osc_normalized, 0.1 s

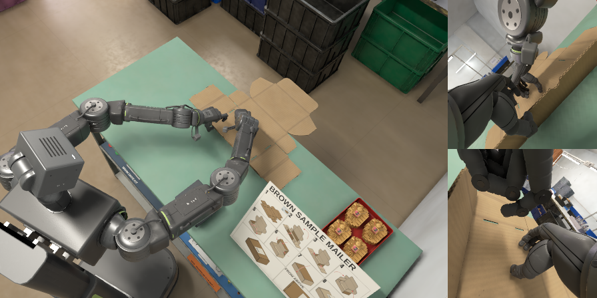R 713 -218 817, 8 4 -100, 85 52 9, 38, tips 11 15 104, 18 66 105, 3 65 105, -10 66 102, -23 68 91. L 637 -163 871, 26 -17 -95, -80 51 -31, 23, tips 17 -16 89, 13 -66 92, 5 -36 63, -8 -34 56, -18 -33 50. Base. Camera -60 -505 2084, 44 20 -88, 47 -88 4

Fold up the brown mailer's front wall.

[0.000, 0.000, 0.000, 0.000, 0.000, 0.000, -0.37, 0.000, 0.000, 0.000, 0.000, 0.000, 0.000, 0.000, 0.000, 0.000, 0.000, 0.000, 0.000, 0.000, 0.000, 0.000, 0.044, -0.004, 0.005, -0.020, -0.031, 0.000, 0.39, 0.000, 0.010, 0.004, 0.000, 0.000, 0.000, 0.000, 0.000, 0.000, 0.000, 0.000, 0.000, 0.000, 0.000, 0.000, 0.000, 0.000, 0.000]
